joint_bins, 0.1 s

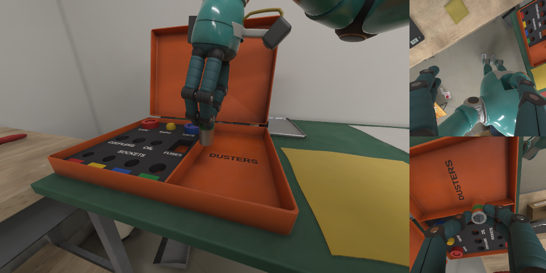R joints 67 76 -40 136 93 -95 -37, 339 -222 1012, 13 5 -99, -36 93 0, 17, tips 0 -17 145, 12 17 146, -12 17 147. L joints -5 147 56 84 -32 113 -47, 290 233 1352, 0 0 -100, 0 -100 0, 126, tips 0 75 145, 12 -74 147, -12 -74 147. Torso joints 480. Base. Head -43 23. Camera 176 -63 1071, 67 -63 -39, -68 -73 0

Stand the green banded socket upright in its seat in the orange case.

133 114 121 120 122 126 123 5 128 128 128 128 128 128 128 128 128 127 128 128 128 128 127 128 255 128 128 128 128 128 128 128 128 128 129 128 128 128 128 128
